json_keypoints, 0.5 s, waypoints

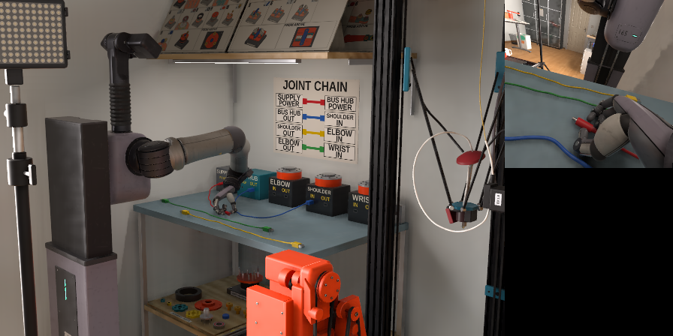R 412 -90 859, -15 -53 -84, -96 29 -1, 7, tips 14 25 91, 15 54 92, 5 36 62, -8 34 55. Base. Camera -1001 -1725 1401, 67 72 -17, 73 -68 0
{"arm": {"points": [430.2, -26.4, 959.1, 425.0, -93.7, 858.9, 398.7, -85.9, 858.8], "thumb": [14.5, 24.9, 91.0], "index": [14.5, 54.0, 91.9], "middle": [4.7, 36.0, 62.0], "ring": [-8.2, 33.9, 55.4]}, "base": [0.0, 0.0, 0.000]}

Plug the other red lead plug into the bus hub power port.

{"arm": {"points": [430.2, -26.4, 957.7, 421.5, -92.6, 857.5, 402.3, -86.9, 857.4], "thumb": [14.8, 28.5, 90.9], "index": [15.5, 44.8, 92.1], "middle": [5.2, 36.2, 61.7], "ring": [-8.2, 34.0, 55.2]}, "base": [-0.2, 0.1, 0.000]}
